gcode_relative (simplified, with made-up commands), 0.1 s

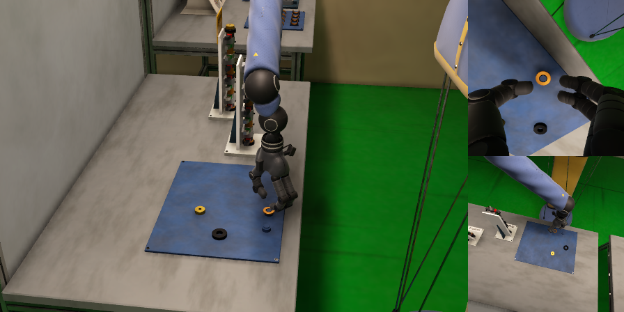R 581 -81 47, 0 0 -100, -59 81 0, 43, tips 0 -33 159, 15 32 160, -15 32 160. Base. Camera 667 1321 1022, 1 -86 -51, -100 -1 0

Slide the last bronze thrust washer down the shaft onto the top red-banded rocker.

G91 G1 X0.7 Y-0.9 Z-3.6 A0.0 B0.0 C0.0 S42.9
